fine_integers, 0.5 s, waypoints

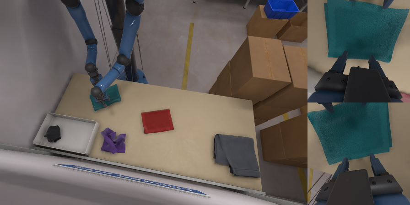R 407 -78 68, 15 9 -98, 50 -87 0, 66. L 532 -3 66, -15 -9 -98, -50 87 0, 66. Base. Camera 976 496 1186, -41 -7 -91, -18 98 0
40675,-7833,6806,-29774,-7939,-2578,6583,53231,-321,6569,7656,-28718,682,6618,0,0,0

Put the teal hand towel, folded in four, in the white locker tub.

40756,-7268,2326,-29774,-7925,-2572,6583,53580,371,2229,7689,-28709,699,6618,5,4,1
